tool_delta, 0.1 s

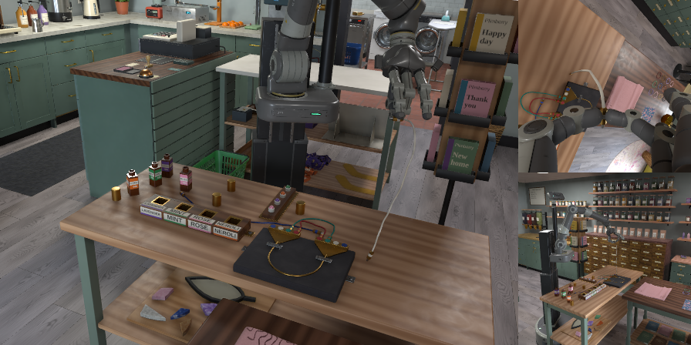R 357 337 1065, -1 88 -47, -1 -47 -88, 3, tips 0 -15 158, 30 95 176, 0 11 160, -30 94 176. Base. Camera 746, 2 42 91, 100 -5 0

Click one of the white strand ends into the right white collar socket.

R500500499500500500497t500516490i500500500m500474481r500501500 B500500500
